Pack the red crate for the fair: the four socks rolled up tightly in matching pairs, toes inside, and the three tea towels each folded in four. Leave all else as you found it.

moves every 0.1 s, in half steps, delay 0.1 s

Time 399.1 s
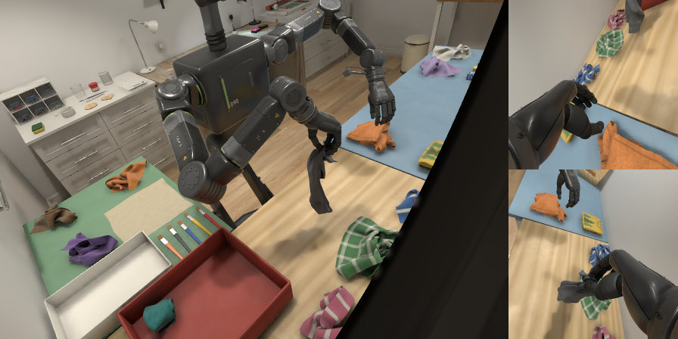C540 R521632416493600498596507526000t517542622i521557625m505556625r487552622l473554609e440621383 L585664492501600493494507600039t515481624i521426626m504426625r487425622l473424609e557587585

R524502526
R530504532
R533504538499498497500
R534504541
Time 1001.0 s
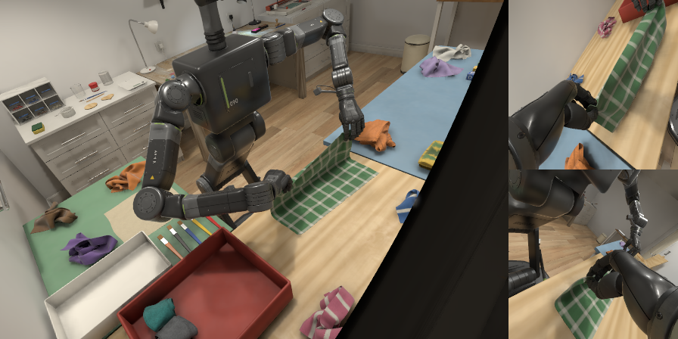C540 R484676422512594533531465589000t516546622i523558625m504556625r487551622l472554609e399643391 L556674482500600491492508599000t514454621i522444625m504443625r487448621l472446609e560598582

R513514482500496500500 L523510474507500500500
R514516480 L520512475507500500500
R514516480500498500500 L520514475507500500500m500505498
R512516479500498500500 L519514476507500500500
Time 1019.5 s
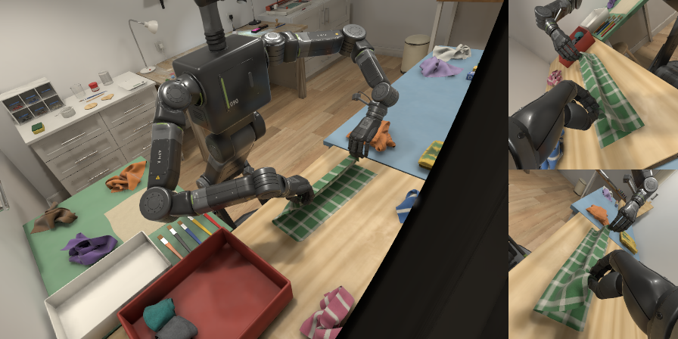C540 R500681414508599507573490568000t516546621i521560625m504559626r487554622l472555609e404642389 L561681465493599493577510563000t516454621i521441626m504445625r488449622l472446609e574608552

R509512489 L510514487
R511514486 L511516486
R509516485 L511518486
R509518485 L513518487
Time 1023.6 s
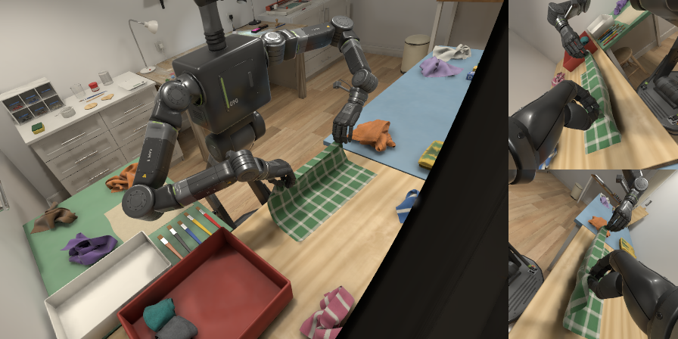C540 R488674428511599509574486565000t516546621i521560625m504559626r487554622l472555609e392640391 L549673479490599490570514570000t516454621i521441626m504444625r488449622l472446609e567603571

R520510475 L523510474
R520510475 L520512475
R520512475 L520512475
R519514476 L519514476
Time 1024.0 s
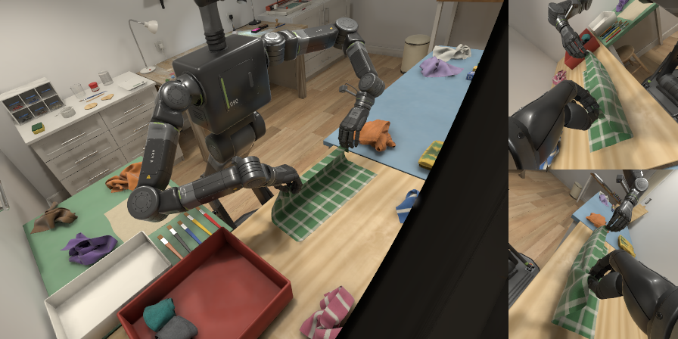C540 R492676423511599509574486565000t516546621i521560625m504559626r487554622l472555609e395641390 L553675474490599490570514570000t516454621i521441626m504445625r488449622l472446609e570604564

R516516477 L519514476
R516516477 L519514476
R516518477 L518516478
R515518479 L518520478
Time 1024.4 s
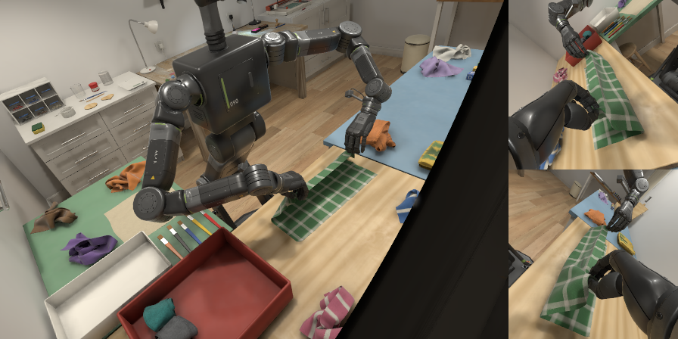C540 R497680418511599510574486565000t516546621i521560625m504559626r487554622l472555609e399643390 L558679468490599490570514570000t516454621i521441626m504445625r488449622l472446609e572607559

R514520480 L518522478
R514520480 L517522480
R514522480 L516522481
R514522480 L515522483
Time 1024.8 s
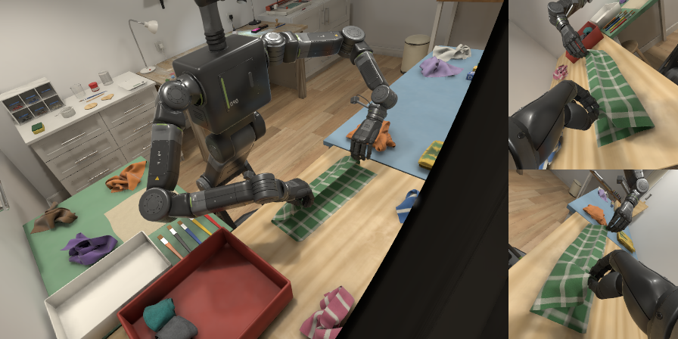C540 R500684414511599510574486565000t516546621i521560625m504559626r487554622l472555609e402644391 L562684464490599490570514570000t516454621i521441626m504445625r488449622l472446609e573610553

R513524482 L515522483e504508474
R511522486 L511524486
R510520487 L510522487
R506516490 L507518492
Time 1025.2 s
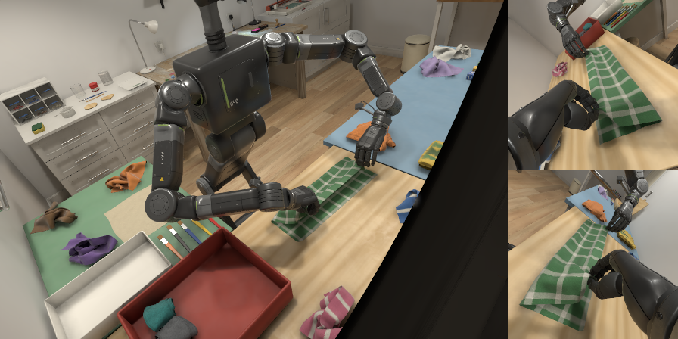C540 R504690410511599510574485565000t516546621i521560625m504559626r487554622l472555609e405646392 L565689460490599490570514570000t516454621i521441626m504445625r488449622l472446609e574613547

R504512493 L506510494
hold
hold
L499498502
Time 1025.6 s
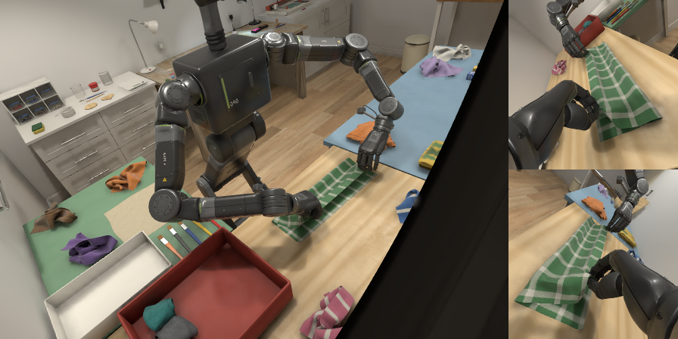C540 R505693408511599510574486565000t516546621i521560625m504559626r487554622l472555609e407647392 L566692458490599490570514570000t516454621i521441626m504445625r488449622l472446609e574615545

hold
hold
R499502497 L501502498
R501506494 L502506497
R504512493 L504512493
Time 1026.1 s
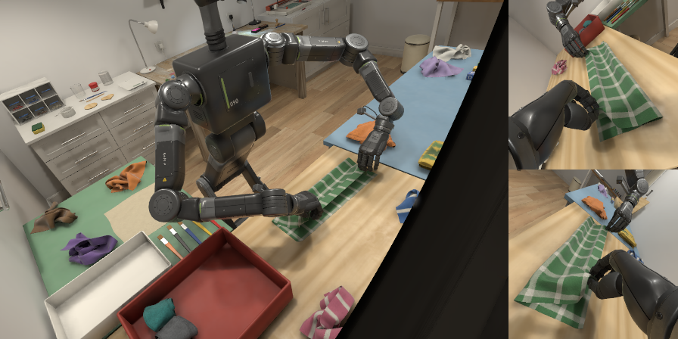C540 R505693408511599509575486565000t516546621i521560625m504559626r487554622l472555609e407647392 L567693458490599490570514570000t516454621i521441626m504444625r488449622l472446609e574615545

R508514491 L505516491
R508520491 L506520490
R508520491 L508520491
R507520492i500488496 L505520491
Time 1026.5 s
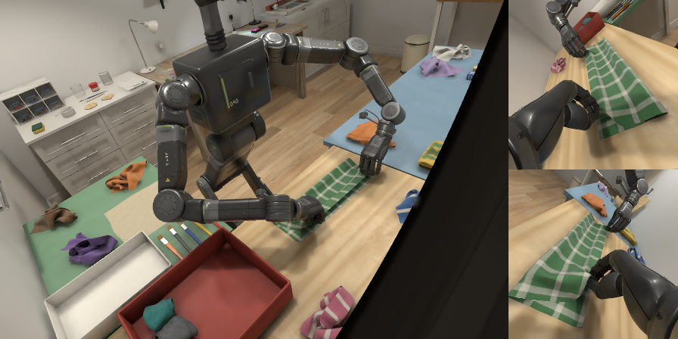C540 R507697406511599510574485565000t516546621i521560625m504559626r487554622l472555609e409648393 L568697456490599490570514570000t516454621i521441626m504445625r488449622l472446609e574617542

R509518493 L502520492
R508514495 L501516494
R505510496i499488496r500499500 L500510496
R499506497t500507497i499490497m501496498r500501500l500501501 L501504498t501491496i500511496m500503498r500498500l500499500
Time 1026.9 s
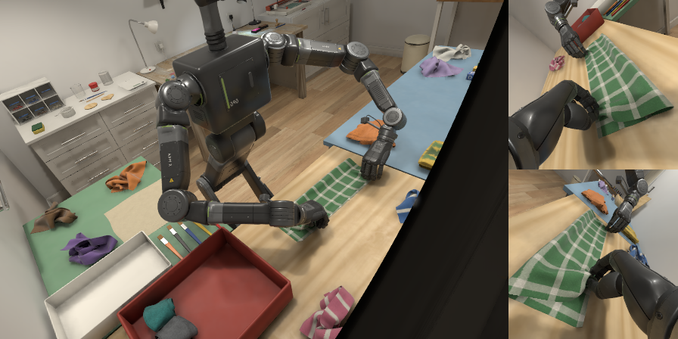C540 R509701405511599510574486565000t517546621i521560626m504558625r487554622l472555609e412650394 L569701455490599490570514570000t516454621i521441626m504445625r488449622l472446609e573620538

R497502498t499498500i499495498m501498499r500503500l500504501 L502500501t500501500i500506498m500500499r500495500l500496500
R494498499499500502500t499486503i500503500m500505500r500508499l500509500 L502496504501500498500t499514503i500496500m500493501r500492499l500489500
R495496497496500502500t499489503i500499500m500501500r500505500l501505500 L502496504502500497500t499511504i499500500m500497501r500493500l500493500
R495494497495500504500t499484502i500507500m500506500r500509500l500507500 L501494503502500497500t499516503i500493500m500492501r500491500l501492500
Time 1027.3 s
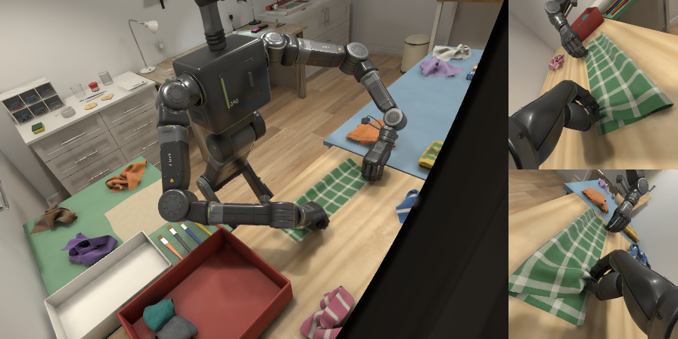C540 R509702404510599509575487565006t516539623i521560625m504560625r487558621l472561609e412650394 L570702455491599491570513570005t515461623i521441625m504441625r488443621l472440609e573621538

R496492500t499495501i500501500m500501500r500503500l500502500 L501494503504500498500t500505501i500499500m500499500r500496501l501498500
R496490500498500503500t500493500i500507500m500506500r500507500l500507500 L501490503504500498500t500507500i500494500m500494500r500493500l500493500e505484496
R495488497495500504500t500499500i500501500m500501500r500501500l500502500 L500488504503500495500t500499500i500499500m500500499r500499500l500499500
R495482497t500494500i500506500m500506500r500507500l500507500 L501480503503500495500t500504500i500494500m500494500r500494500l500494500
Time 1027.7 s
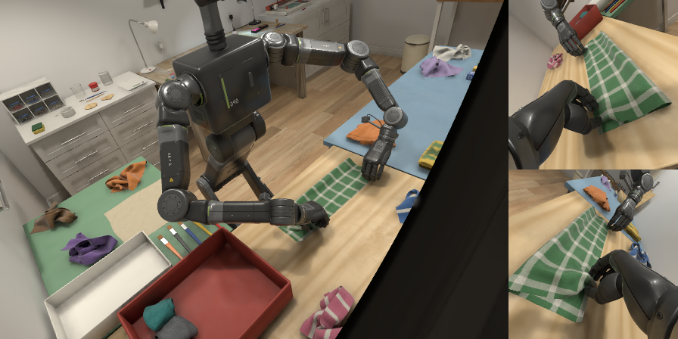C540 R508700404507600506575490566020t515529625i521564626m504564625r487565621l472567609e412649393 L571700455493600493570510570020t515471625i521436625m504436626r488436622l472433609e573619538

R496474500498500503500t500499500i500501500m500501500r500501500l500501500 L501474503504500498500t500500499i500499500m500499500r500499500l501500500
R497462501498500503500t500494500i500506500m500506500r500506500l500506500 L497462501504500498500t500506499i500494500m500494500r500494500l500494500
R499454502496500502500t500493500i500507500m500507500r500507500l500507500 L497454501t500508500i500492500m500492500r500492500l500492500
R500464500e502482485 L497464501502500497500t500508500
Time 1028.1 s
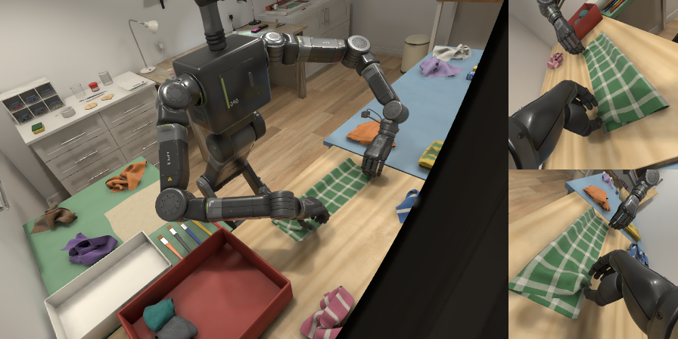C540 R508694403505600504575494566029t515525624i521569625m504569625r487569621l472571610e412647392 L571694456496600496570506571027t515474624i521432625m504432625r488432622l473430609e574615539

R497484501499500502500
L497496501
hold
hold
R499498502
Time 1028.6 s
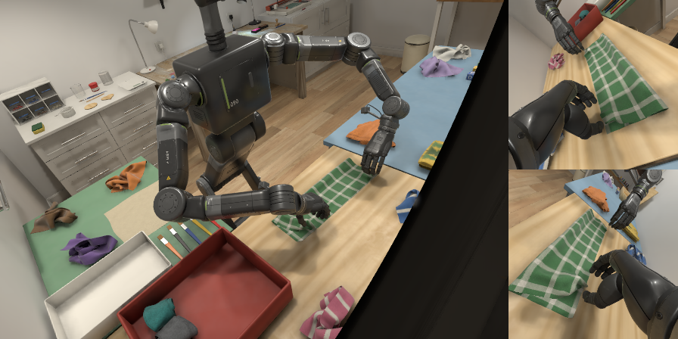C540 R508691403504600503575495566040t515519624i521574625m504574625r487575621l472577609e413644390 L571691456497600496570505571040t515480624i521425625m504425625r487425622l473423609e575612540

hold
R500498500
hold
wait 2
R502498504t500497500i500503500m500503500r500503500l500503500 L485496502t500503500i500497500m500497500r500497500l500497500
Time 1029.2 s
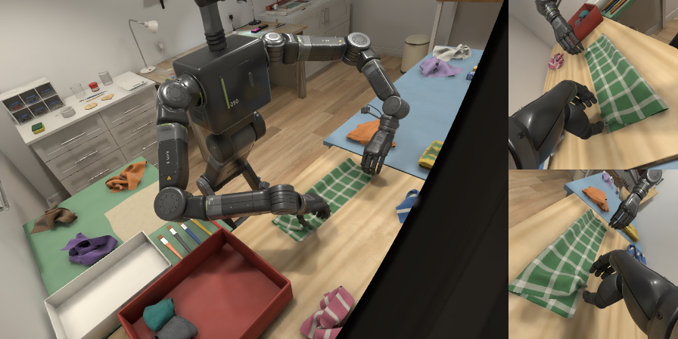C540 R508691403504600503575495566040t515519624i521574625m504574625r487575621l472577609e413644390 L571691456497600496570505571040t515480624i521425625m504425625r487425622l473423609e575612540

R507496509t500498500i500502500m500502500r500502500l500502500 L470494508
R513494513499500502500t500494500i500506500m500506500r500505500l500506500 L454494510501500498500t500506500i500495500m500495500r500494500l500494500
R517494518498500503500m500504500r500504500 L443494510r500496500l500496500e502484508
R523494521 L435494507504500498500e502482504
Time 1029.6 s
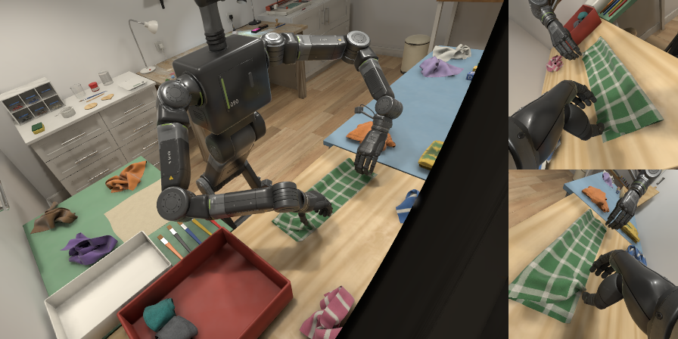C540 R510691405503600503575496566047t515516624i521578626m504578625r487579621l472581610e415644390 L564691457497600497570504571048t514484624i521422625m504421625r487421622l472419609e575612542

R526496523497500501500i500501500 L431496505
R527496525496500502500 L428496503504500498500
R527496528 L430496500
R529496529499500502500 L433496495501500498500
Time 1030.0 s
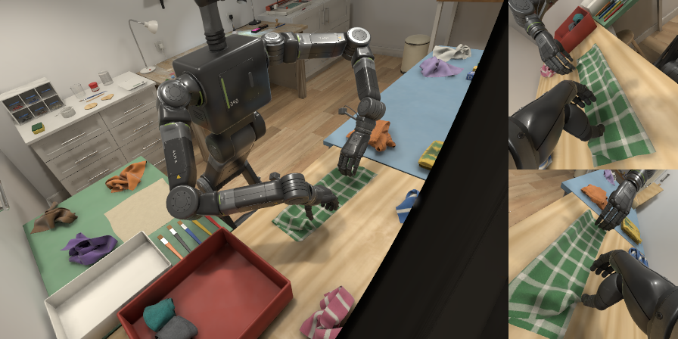C540 R516690410501600501575499566052t515513624i521580625m504580625r487581621l472583610e421645391 L550690458499600499570501571051t514486624i521420625m504420625r487419622l472417609e575609543

R531500530499500502500 L432500489501502498500
R533502534499502502500 L429502483e504496463
R538504537 L426504479e503496453
R541506541 L426508476e501500444
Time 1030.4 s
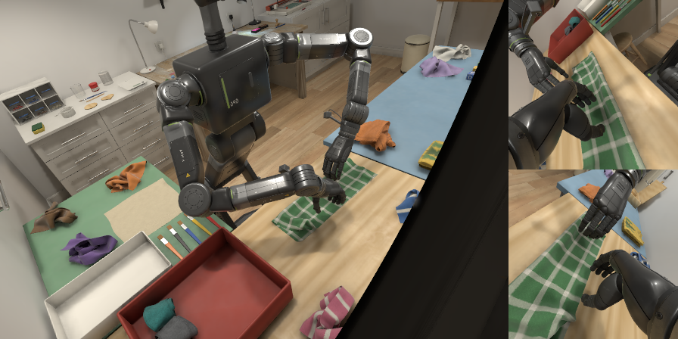C540 R523691417499600500576500565052t515513624i521580625m504580625r487581621l472583610e429646393 L536691455500600500571500570051t514487624i521420625m504420625r487419622l472417609e576608537

R541512541499502497500 L428510473
R537516536 L438516475
R530520532 L451520477
R521530524500500500500 L468530483
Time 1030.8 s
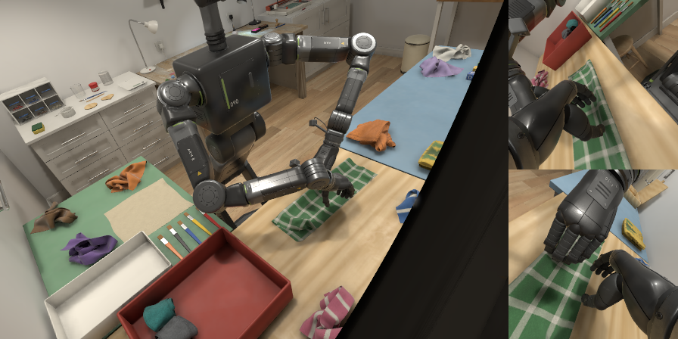C540 R532694424500600500576500565052t515513624i521580625m504580625r487581621l472583610e438648397 L522694450500600500571500570051t514487624i521420625m504420625r487419622l472417609e575609525

R513538517 L482538487
R505536510 L491538492
R500530507t500503500i500498500m500498500r500498500l501498500 L496530495t501498500i500502500m500502500r500502500l500502500
R498518503501500498500t501507500i500497500l501497500 L498516496t501492500i500503500r500506500l500506500
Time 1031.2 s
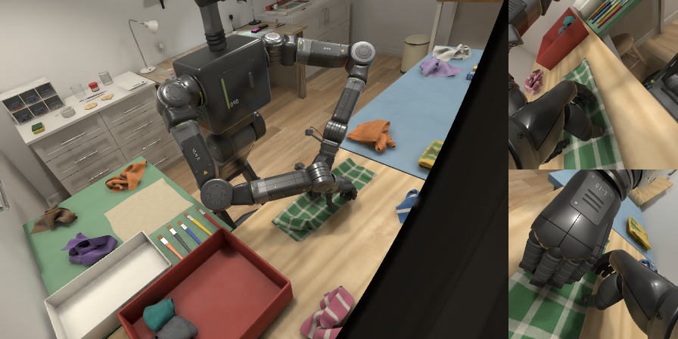C540 R535702428500600500576500565052t515513624i521580625m504580625r487581621l472583610e441651401 L519702447500600500571500570051t514487624i521420625m504420625r487419622l472417609e574615520

R497506501501500498500t500503500i500498500m500498500l500499500 L498504499497498501500t501485498i500507499m500504499r500506500l500506500
R496506500502500497500t501504500i500498500r500494500l500495500 Lt502478496i500510498m500505499r500505500l500505500
Rt501513498i500494499m500497499r500494500l500494500 L502504501498500503500t502478495i500512498m500507499r500504500l500504500
R496506500504500498500t502522496i500489498m500495499 L502504501t501484496i500510498m500507499r500504500l500504500
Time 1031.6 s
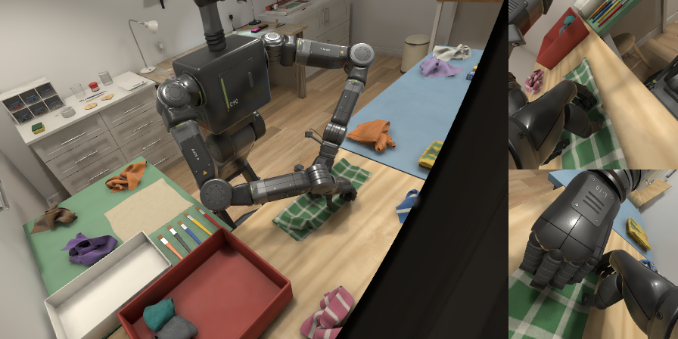C540 R535702428502600501576498565048t514515624i521577625m504578625r487576622l472579610e441652402 L518703447499600498571502571028t516470622i521428624m504425624r487426622l472424609e573616519

R496506500504500498500t502524495i500488498m500493499r500497500l500496500 L502502504499500502500t500490497i500508499m500506499r500506500l500505500
R497506501505500496500t502519495i500490498m500493499r500496500l500496500 L501500503497500501500t500494499i500506499m500505500r500506500l500506500
Rt501511497i500492499m500493499r500494500l500494500 L501500503496500502500i500505500m500505500r500506500l500506500
R497502498502502497500t500507499i500493499m500494500r500494500l500494500 L499500502498500503500t500496500i500505500m500504500r500504500
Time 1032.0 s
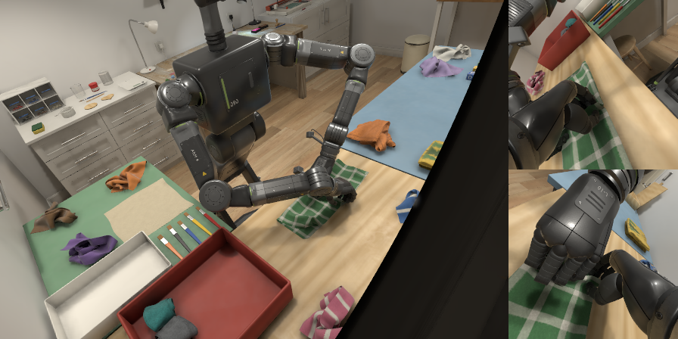C540 R535703428504600503576495564014t517539619i521565623m504570623r487571622l473573610e440652402 L519703447497600496571505570007t517457619i521437623m504433623r487432622l472430609e573617521

R495500497502500497500t500505499i500494499m500495500r500494500l500495500 L499500502498500503500i500505500m500504500r500504500l500504500
R494500499502500497500t500505499i499494499m500495500r500495500l500495500 Lt500495499i500506499m500504500r500504500l500504500
Rt500505499i499495499m500495500r500496500l500496500 L499500502499500502500m500504500r500504500l500504500
R497502501503500499500t500505499i500495499r500497500l500496500 L499502502497500501500t500494498i499507498m500504500r500503500l500503500
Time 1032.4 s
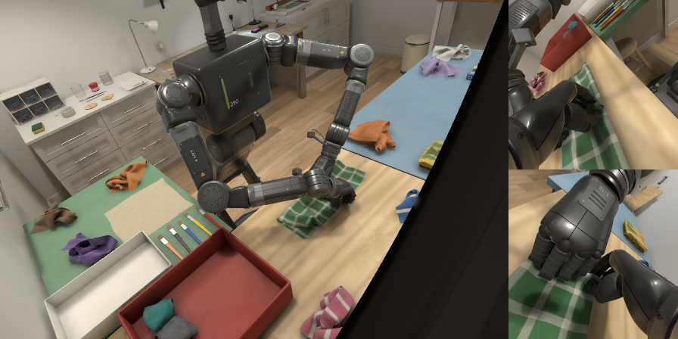C540 R535703428506600505576492564004t517543619i521560623m504565623r487564622l472566610e438653402 L519703447495600495571507570002t517456620i521440624m504438623r487437622l472435609e573617522

R498502499504500498500t500506498i500494499m500495500r500497500l500497500 L501502503496500502500t500493497r500503500l500503500
R497502498t500507498r500497500l500497500 Lt501492497i499508498m500503499
R497502498502500497500i500493498m500495499r500497500 L499502502499500502500m500503499r500502500
Rt500508497i500493498m500495499r500497500l500497500 L499502502498500503500l500501500
